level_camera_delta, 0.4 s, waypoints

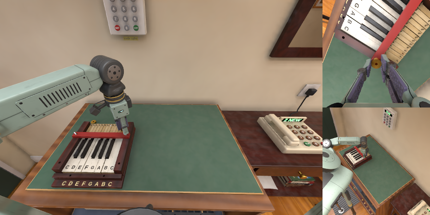R -152 388 339, 0 100 0, -52 0 85, 24. Base. Camera 517, 0 64 77, 100 0 0

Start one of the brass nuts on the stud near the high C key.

R500503500500500500477 B500500500
